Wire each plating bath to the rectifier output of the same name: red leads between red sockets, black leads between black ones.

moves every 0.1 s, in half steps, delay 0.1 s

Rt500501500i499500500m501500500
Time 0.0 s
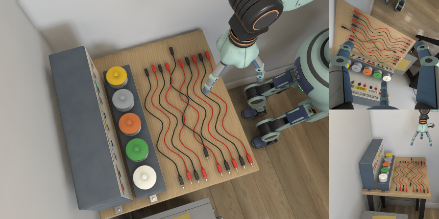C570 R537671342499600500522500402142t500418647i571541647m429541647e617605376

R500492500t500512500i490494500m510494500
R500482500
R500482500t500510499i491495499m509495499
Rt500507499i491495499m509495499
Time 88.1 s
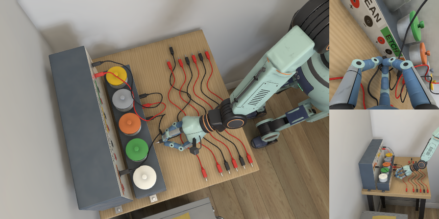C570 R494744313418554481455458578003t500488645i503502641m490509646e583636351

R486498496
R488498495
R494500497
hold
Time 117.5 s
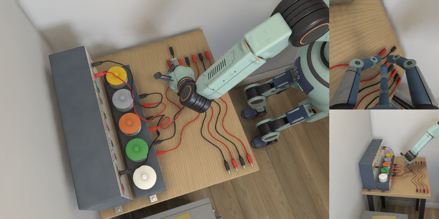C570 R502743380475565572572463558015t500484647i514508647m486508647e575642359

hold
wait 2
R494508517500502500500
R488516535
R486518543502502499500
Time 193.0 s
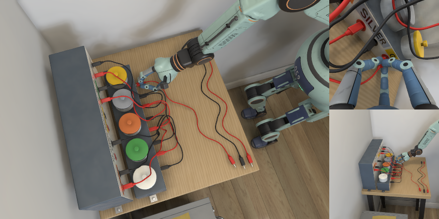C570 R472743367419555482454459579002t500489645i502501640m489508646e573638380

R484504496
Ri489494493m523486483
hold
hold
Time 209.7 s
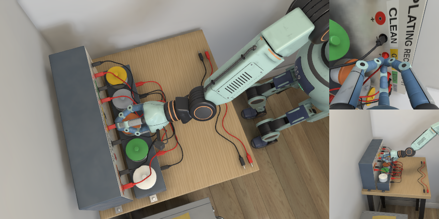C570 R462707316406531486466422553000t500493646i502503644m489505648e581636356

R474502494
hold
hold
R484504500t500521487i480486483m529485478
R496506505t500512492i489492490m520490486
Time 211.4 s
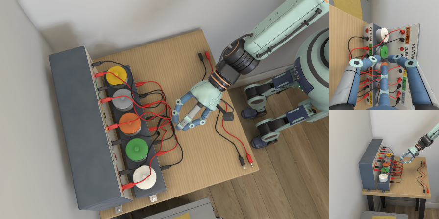C570 R509705315440553440424438521019t500483647i515509647m485509647e604611373

R595544489505450481500i499500500m501500500
R590552487503450482500
R586562489502448483500
R584566489502448483500
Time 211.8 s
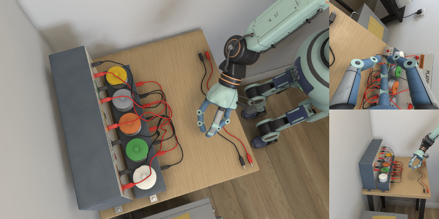C570 R530715312472561426415448489016t500484647i513508646m486508646e604611375

R583570487503448485500
R583570487504448486500
R574568488502454487500
R562566487503462489500
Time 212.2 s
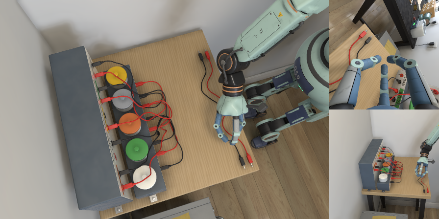C570 R549730309507564423421457457016t500484647i513508646m487508646e594618372

R541560488503476494500
R519554489501490497500
R506538494
R501516497
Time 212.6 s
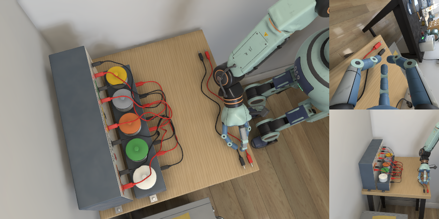C570 R556742307521564426426461445016t500484647i513508646m487508646e585626368

hold
hold
hold
R503506482502494499500
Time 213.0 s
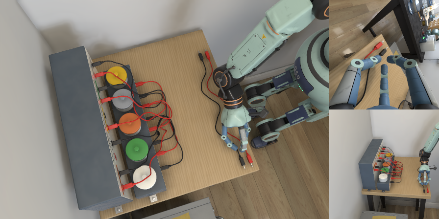C570 R556743307521564426426461445016t500484647i513508646m487508646e584628367

R507514464502488499500
R508518458500486500500
R509518463500486500500
R506520474
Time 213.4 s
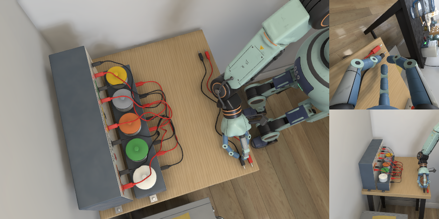C570 R558746300527565429431462439016t500484647i513508646m487508646e582631363

R504526486
R498524497500512500500
R495518499500522500500t500502499i500499500m500499500
R496510500t500506497i495496497m505496497
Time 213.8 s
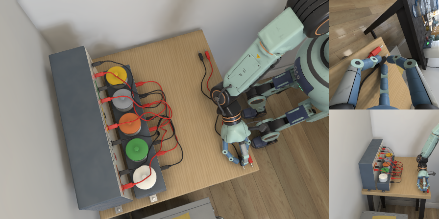C570 R558751297525565428429462441015t500484647i513508646m487508646e580635360

R497508499501506502500t500509496i489493494m512493494
Rt500511495i485491491m516490491
R499506498i489494493m514489491
R500504500500500500500i493496496m513487491
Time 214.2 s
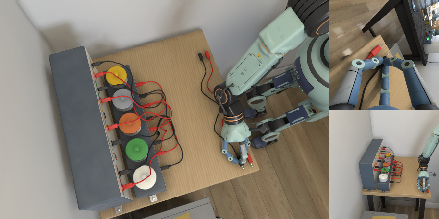C570 R558752297521565427426462444005t500489645i505503642m490509646e580634360

hold
hold
R500498500
R500488500
R499474503t500507496i496499498m510488492
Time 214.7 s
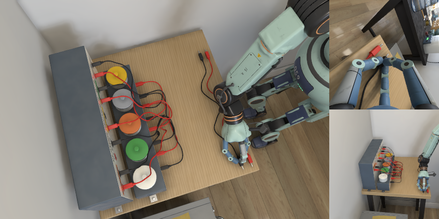C570 R558751297522565427426462444004t500489645i504502641m490509646e580634360

R498460508t500506497i500501501m507489494
R497452511i501502501
R496450514
R497462511i500501500m507489494
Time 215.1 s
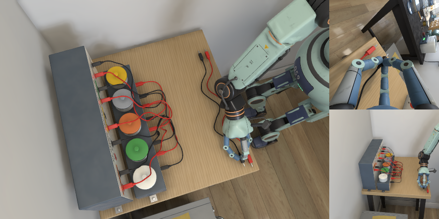C570 R557743299521565427426462444004t500488645i504503642m489508646e584629363

R499482505
Rt500504498i502500501m504492497
R499500498
hold
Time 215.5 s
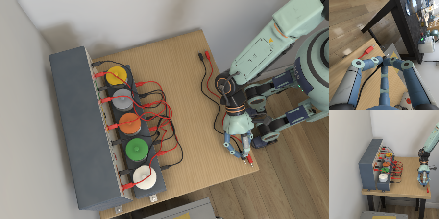C570 R557739300521565427426462444006t500487646i505503642m489507646e587626364

hold
R480492521499512498500
R456484544501526497500
R438478565502536496500
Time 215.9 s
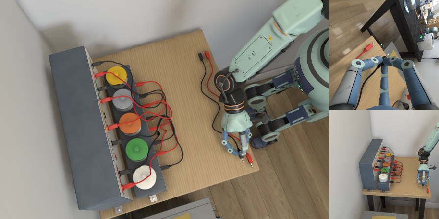C570 R554738303517564426423462449006t500487646i506503643m488507646e587625365

R426476575501544495500
R421474580501546495500
R420474581500548493500
R419474584500548493500
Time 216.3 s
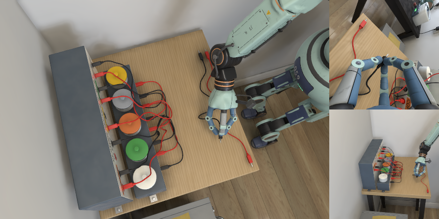C570 R537732319496565424409466476007t500487646i506503643m488507646e589621374

R419480584499550494500t500506497i499499499m506492495
R422486584500550496500m505492496
R421492587500552496500t500507497i498499499m507491495
R424498588499552494500i497498498m508490494
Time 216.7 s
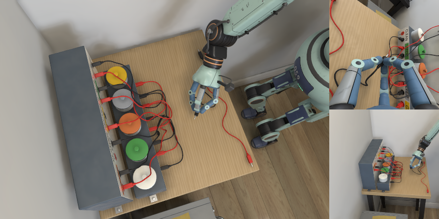C570 R519728338472565430405471511006t500487646i505503642m488507646e590619381

R426506589497552495500t500509496i496498498m509489493
R426512589497552495500t500510495i495497497m511488492
R427518590497552495500t500511494i495497497m512488491
R429522589497552495500
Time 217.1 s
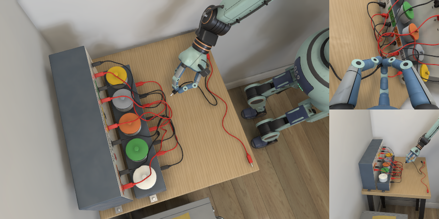C570 R502730357450565443415476547003t500487646i503501641m489507646e588621386

R429524589496552498500
R433526580496546498500i497498498m512487491
R437528566496540498500
R445530541499528498500
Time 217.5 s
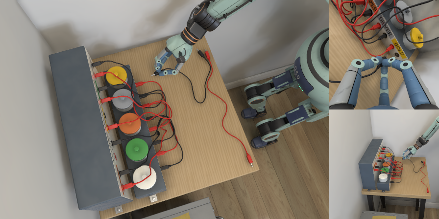C570 R487735376435565461436481575003t500487645i502501641m489507646e583626390

R454534513500514500500
R460536495
R466534489
R479520491t500509496i499499499m510489493
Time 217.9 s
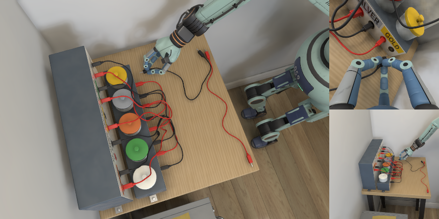C570 R477742379432565467444482581003t500487645i502501641m489507646e576634391

Rt500507497i502501501m507490495
hold
Rt500508496
Rt500506497i502501501m506492496
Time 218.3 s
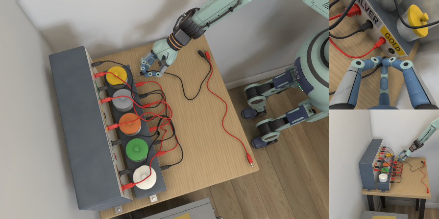C570 R475744379432565467444482581004t500487646i504502641m488507646e574636390

R500500500t500505498i503502502m505494497
hold
hold
R493498500499498503500
R485498497499496503500
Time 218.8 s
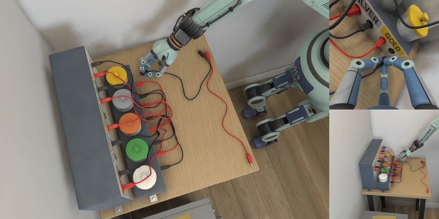C570 R475744379432565467444482581007t500487646i506504643m488507646e574636390

R483500498499496503500
R485500497
R488500495
R488498495
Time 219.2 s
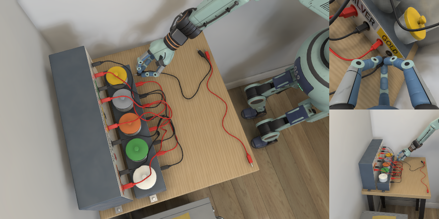C570 R472743378431564465442481579007t500487646i506504643m488507646e572638391

R492498498
hold
Rt500507497i498499499m506492496
Rt500508496i497498498m508491495
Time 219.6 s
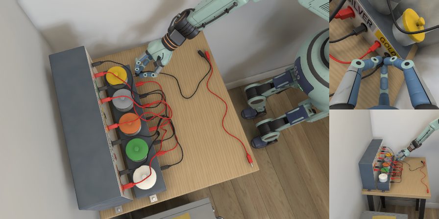C570 R471743378431564465442481579007t500487646i506504643m488507646e572639391

Rt500509496i495497497m509490494
Rt500510495i495497496m510490492
Rt500511495i495497497m512489492
Rt500511494m512488491
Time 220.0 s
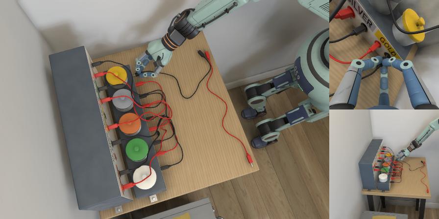C570 R471743378431564465442481579003t500487646i502501641m488507646e572639391

R497502499t500514493i494496496m515487489
R492502498499502503500t500518490i490494492m520485485
R488502495500502504500i489494491m520484484
R486504496499502503500i489494492
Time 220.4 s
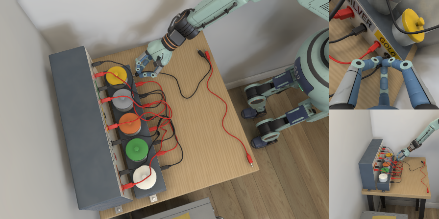C570 R470743377431563465443481580002t500487646i502501640m489506645e571639390

R486504496t500518489i490494493m520484484
R486504496
R484504496i491495494
R484504496
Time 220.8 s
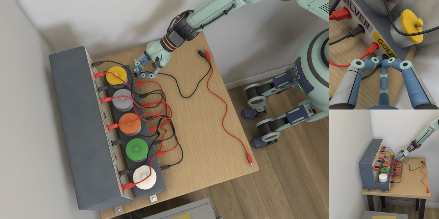C570 R469743377430562466443480580002t500487646i501500639m488506645e571640390

R484504496
hold
hold
R494504497t500514492i494497496m516489489
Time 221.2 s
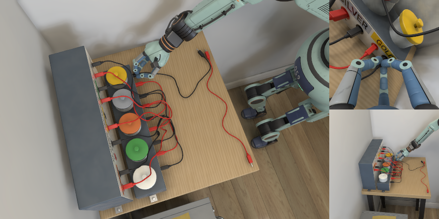C570 R468743377430562466443480580002t500487645i501500639m488506645e570641390

R500502500t500505498i498499499m506496497
R515496505t500499500i501500500m499500500
R534486511500504500500t500497500i502501500m497501500
R561468518501510502500
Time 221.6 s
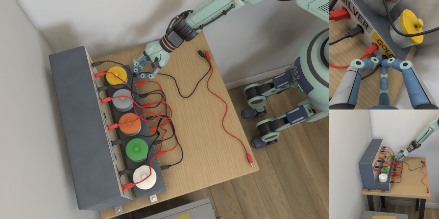C570 R469743377430562466443480580003t500486646i501500639m488508646e571640390

R576452521503518501500i504502501m499500500
R574450517504532500500t500498500i508505504m499501500
R562456511504544500500t500498501i510506506m499501501
R546466508506546499500i509506506m499501501
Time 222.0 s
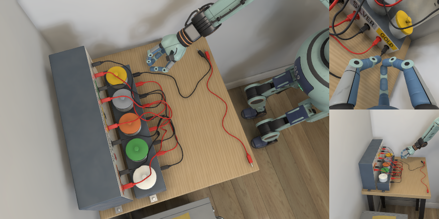C570 R483734381425562477456478587009t500484646i505502640m486507646e582627388

R533474504506544499500i506504504m499501501
R524480502505542497500t500499500i504502502
R523482500505542497500
R523482500504540500500i502501500
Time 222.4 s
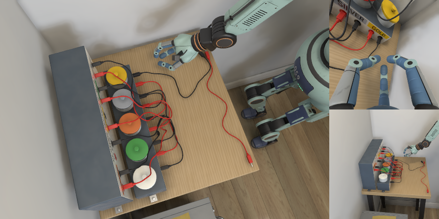C570 R491728383422562505486475596019t500482646i514508646m484509647e591619381

R530484504503546498500i501501500
R534488506505550497500t500503500i499499500m502499500
R541496507506554494500t500504499i495497498m506497498
R545502506506556494500t500502500i499499500m502499500
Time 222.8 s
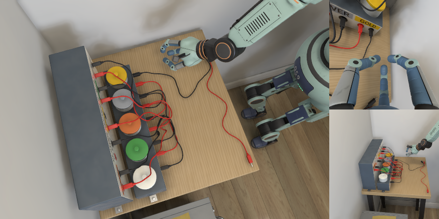C570 R497724385429563531517473595019t500482646i515509646m485509647e595617375

R549510509504554495500t500505498i493497497m507496497
R550516510504554495500t500500501i501501501m498501501
R553520511504554495500t500499501
R557524511503554494500
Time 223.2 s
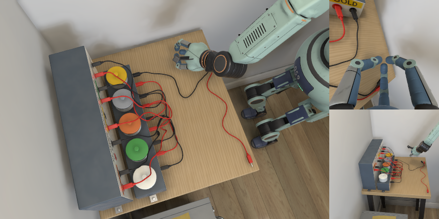C570 R508726387449564558551469580009t500487645i511506645m490506645e593620369

R558526513503554494500
R556526514503554494500
R552530514501550495500
R545534513501544495500
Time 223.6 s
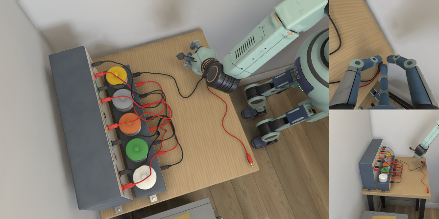C570 R522731390478564573577465554015t500485647i513508646m486508647e587625365

R530542513501530497500
R511550512
R502536508500504500500
R500514504
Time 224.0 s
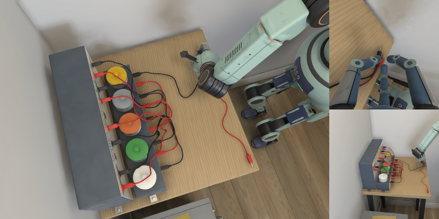C570 R529740393496564576586463536015t500485647i513508646m486508647e581632364

hold
hold
hold
R500508516
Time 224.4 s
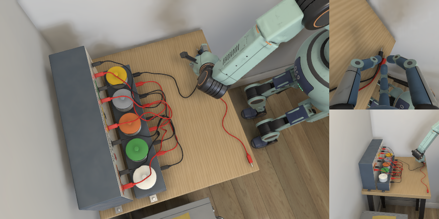C570 R529742394497564576586463535015t500485647i513508646m486508647e580633364

R498516533500502500500
R498518540
R498518536500502500500
R499520522
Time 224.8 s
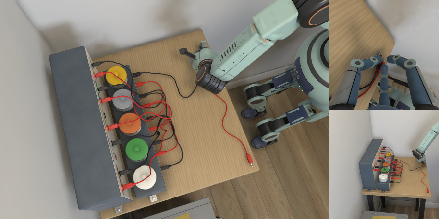C570 R529745399498564576586462534015t500485647i513508646m486508647e578634366

R500520507
R500514500
R499506498
R489502493
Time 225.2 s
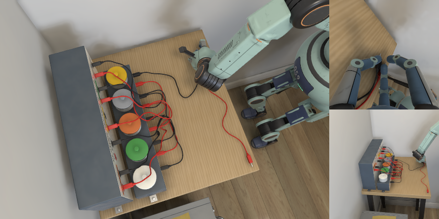C570 R528749402498564577586462533015t500485647i513508646m487508646e576636367

R479502484
R475502480
R475498480
R480484486m498498500
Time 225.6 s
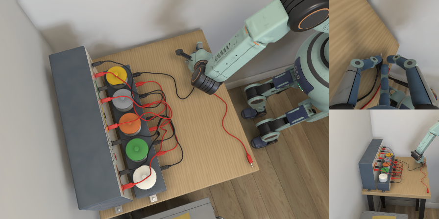C570 R525749399498564577586462533015t500485647i513508646m488509646e575639366

R492470491500496500500
R507472484500480500500
R521484476500462500500
R529492470500452500500m500501500
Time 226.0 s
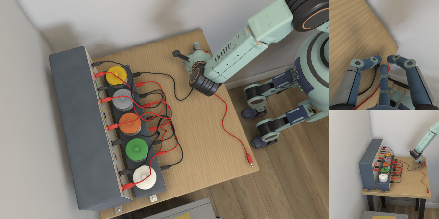C570 R523744396494564576584462539015t500484647i513508646m486507646e577636365

R529494467500448500500
R526496469500452500500
R521498476500464500500
R512500489500480500500
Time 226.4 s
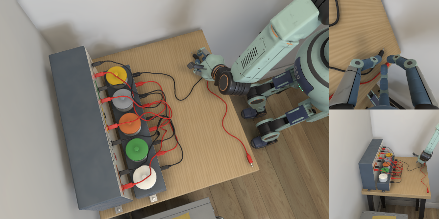C570 R528743389467564569565462566016t500484647i513508646m486508646e586627363

hold
hold
R500500500
hold
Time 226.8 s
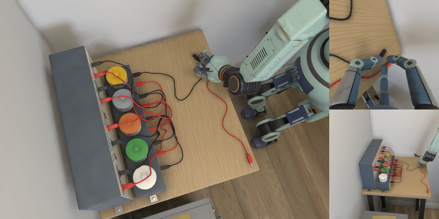C570 R529743388460564566559462572016t500484647i513508646m486508646e588625363

hold
R491508517499504498500
R484516532499506498500
R481518539500508500500
R483518535500508500500
